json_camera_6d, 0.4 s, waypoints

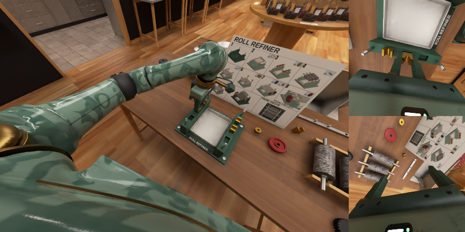R 522 -48 244, 13 29 95, -18 -93 31, 110. L 107 -45 507, 0 57 82, -63 64 -44, 26. Base. Camera 1318, 0 -58 -82
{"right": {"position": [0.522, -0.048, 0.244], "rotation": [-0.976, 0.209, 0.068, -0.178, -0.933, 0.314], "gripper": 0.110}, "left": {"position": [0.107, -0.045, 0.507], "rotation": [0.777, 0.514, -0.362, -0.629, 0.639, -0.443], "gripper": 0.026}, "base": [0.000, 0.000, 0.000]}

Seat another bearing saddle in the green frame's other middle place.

{"right": {"position": [0.522, -0.048, 0.244], "rotation": [-0.976, 0.209, 0.068, -0.178, -0.933, 0.313], "gripper": 0.110}, "left": {"position": [0.107, -0.041, 0.513], "rotation": [0.777, 0.515, -0.362, -0.630, 0.639, -0.443], "gripper": 0.015}, "base": [0.000, 0.000, 0.000]}
